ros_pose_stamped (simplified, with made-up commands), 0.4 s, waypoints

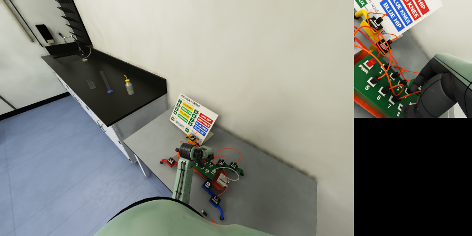R 351 -331 150, -28 -13 -95, 42 -91 0, 19, tips 19 28 149, 20 79 150, 8 52 89, -14 48 79. Base. Head -24 44. Camera 105 -33 869, 66 -29 -69, -40 -92 0
pose: {position: {x: 0.3506, y: -0.3308, z: 0.1501}, orientation: {x: 0.965, y: 0.212, z: -0.154, w: 0.031}}
gripper: {position: 0.0190}
thumb: {thumb_x: 0.0192, thumb_y: 0.0275, thumb_z: 0.1487}
index: {index_x: 0.0203, index_y: 0.0789, index_z: 0.1500}
middle: {middle_x: 0.0082, middle_y: 0.0523, middle_z: 0.0895}
ring: {ring_x: -0.0136, ring_y: 0.0484, ring_z: 0.0793}
base: {forward: 0.0000, left: 0.0000, turn_left: 0.000}
head: {pan: -0.415, tilt: 0.767}

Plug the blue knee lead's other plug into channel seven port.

pose: {position: {x: 0.3503, y: -0.3297, z: 0.1463}, orientation: {x: 0.965, y: 0.213, z: -0.153, w: 0.032}}
gripper: {position: 0.0136}
thumb: {thumb_x: 0.0194, thumb_y: 0.0333, thumb_z: 0.1485}
index: {index_x: 0.0204, index_y: 0.0772, index_z: 0.1500}
middle: {middle_x: 0.0071, middle_y: 0.0523, middle_z: 0.0895}
ring: {ring_x: -0.0136, ring_y: 0.0480, ring_z: 0.0791}
